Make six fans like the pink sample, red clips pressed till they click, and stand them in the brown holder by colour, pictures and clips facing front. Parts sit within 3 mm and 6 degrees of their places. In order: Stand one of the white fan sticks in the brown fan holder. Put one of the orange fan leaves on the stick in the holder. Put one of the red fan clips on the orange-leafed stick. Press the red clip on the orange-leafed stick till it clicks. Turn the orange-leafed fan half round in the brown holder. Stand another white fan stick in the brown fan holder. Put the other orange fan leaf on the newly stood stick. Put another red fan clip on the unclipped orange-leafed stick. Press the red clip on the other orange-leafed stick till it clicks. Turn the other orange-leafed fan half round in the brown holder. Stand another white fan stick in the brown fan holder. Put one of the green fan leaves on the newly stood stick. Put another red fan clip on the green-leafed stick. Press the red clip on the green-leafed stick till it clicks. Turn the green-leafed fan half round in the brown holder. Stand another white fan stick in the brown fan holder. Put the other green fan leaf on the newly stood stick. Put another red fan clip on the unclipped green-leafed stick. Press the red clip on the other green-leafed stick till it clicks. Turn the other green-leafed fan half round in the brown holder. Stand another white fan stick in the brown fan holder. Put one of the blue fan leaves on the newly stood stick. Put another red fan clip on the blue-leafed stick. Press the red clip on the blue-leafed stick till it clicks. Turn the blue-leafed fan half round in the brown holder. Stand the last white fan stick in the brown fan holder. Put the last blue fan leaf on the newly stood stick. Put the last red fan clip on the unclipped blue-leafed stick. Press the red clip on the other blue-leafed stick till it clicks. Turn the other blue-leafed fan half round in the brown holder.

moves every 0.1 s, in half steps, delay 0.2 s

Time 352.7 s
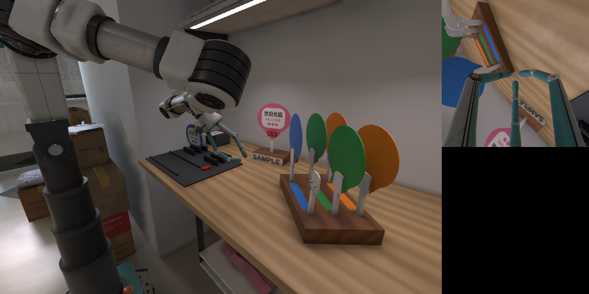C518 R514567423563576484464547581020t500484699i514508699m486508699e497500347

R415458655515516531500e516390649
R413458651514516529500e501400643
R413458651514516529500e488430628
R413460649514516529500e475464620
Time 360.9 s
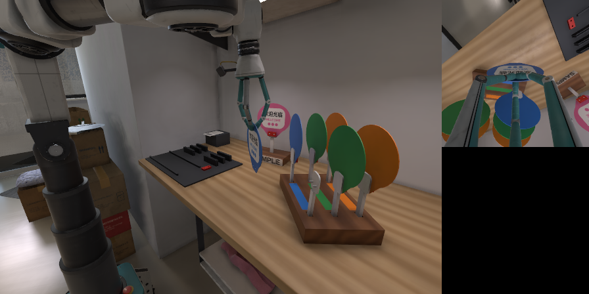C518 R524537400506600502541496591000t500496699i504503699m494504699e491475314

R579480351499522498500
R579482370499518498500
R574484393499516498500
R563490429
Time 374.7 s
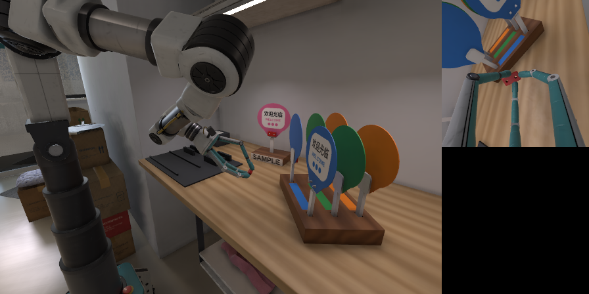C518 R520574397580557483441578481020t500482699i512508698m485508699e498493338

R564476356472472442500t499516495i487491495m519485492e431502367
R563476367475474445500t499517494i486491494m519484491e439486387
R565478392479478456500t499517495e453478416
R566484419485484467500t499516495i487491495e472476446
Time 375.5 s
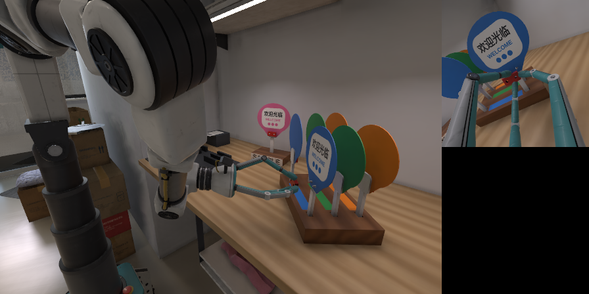C518 R543567362600509496490588453020t500483699i512507698m485508699e482494306

Rt499513496
R498496501
hold
hold
Rt499513496i493495497m515486493
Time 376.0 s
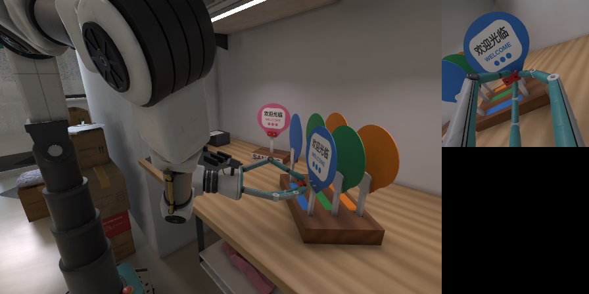C518 R546566361600508497492588453020t500482699i513507699m485508699e482493305

hold
Rt499514496i492494497m516486493
Rt499515495
Rt499515495i491494497m517485492
Rt499515495
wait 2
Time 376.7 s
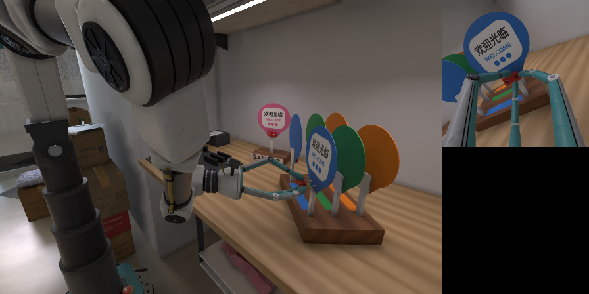C518 R546566361600508497492588453020t500483699i513507698m486508699e482492305

R508498499497502499500
R521498499497502497500
R527498499
R525496500
R519496500
R515496499
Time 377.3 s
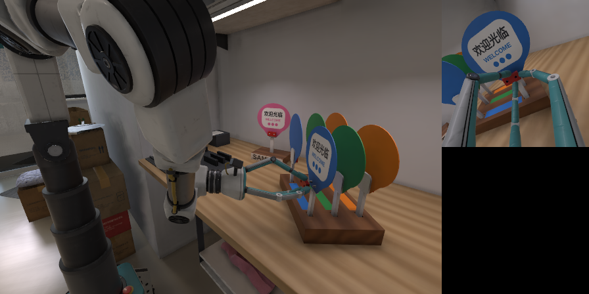C518 R548566361600507496492587452020t500483699i513507698m486508699e482493306

hold
R504498499
Rt499515496m517483492
Rt499515495
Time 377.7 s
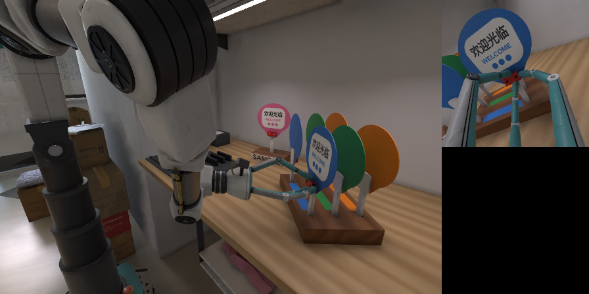C518 R551566360600507496492587452020t500483698i513508699m486508699e483493306

R498496501t499515495m518483491
Rt499516495i490493496
hold
Rt499516495i489493496m518482491
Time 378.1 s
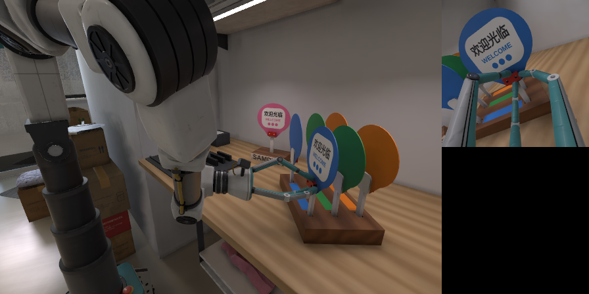C518 R552566360600507496492587452020t500483698i513508699m486508699e483492306

Rt499516495
Rt499516495
Rt499516495
hold
Rt499508498i494496498m509491496
Rt500499500i500500501m500500501
Ri501500500m499500500
Rt500499500i501501500m499501500
Rt500498500i502501499m499500499
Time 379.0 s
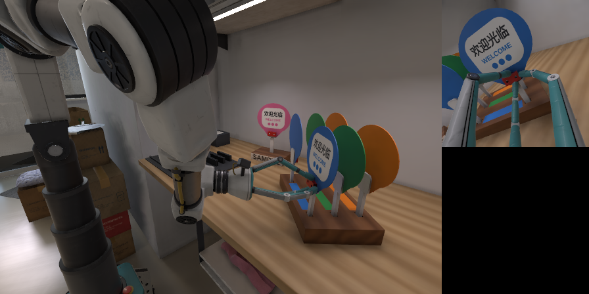C518 R552566360600507496492587452021t500482699i513508699m485509699e483492306

Rt500498500i503501500m498501500
Rt500496500i503502500m496501500
Rt500499500m496502500
hold
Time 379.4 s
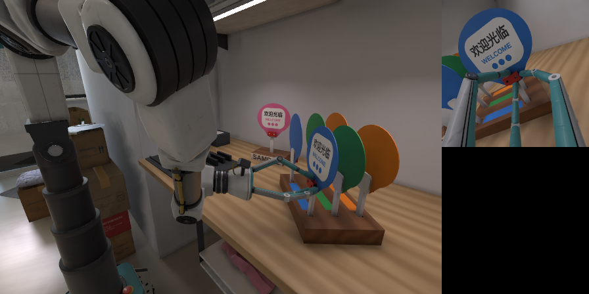C518 R552566360600507496492587452026t500479699i515509699m483510699e483492306

Ri501500500m497502500
hold
hold
R475496502m501500500
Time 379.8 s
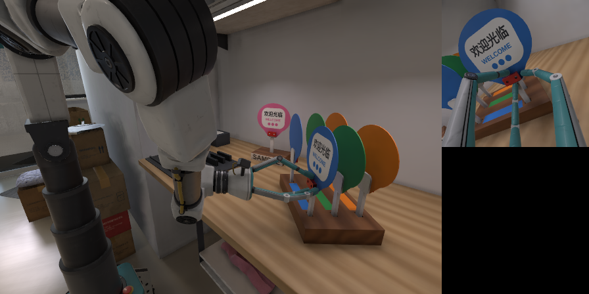C518 R552566360600507496492587452031t500478699i518510699m479512699e483492306

R454496503t500497500i503502500m499501500
R434496499506504506500t500494500i506504500m497502500
R432494491513508515500
R451492474528516528500
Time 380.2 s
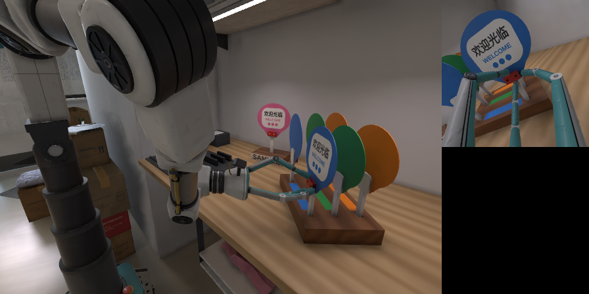C518 R548566360600507496492587452034t500477699i519511699m479512699e482493305

R478490459541522541500
R503490446551526551500
R516488442556528555500
R520486439559530556500
